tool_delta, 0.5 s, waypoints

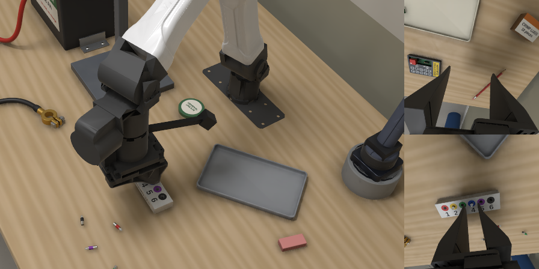R -16 811 647, -1 100 1, 51 1 -86, 22. L 233 741 221, 1 100 1, 57 0 -82, 75. Camera 849, 6 74 68, 100 -8 0

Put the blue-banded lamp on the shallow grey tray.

R500500508500500500500
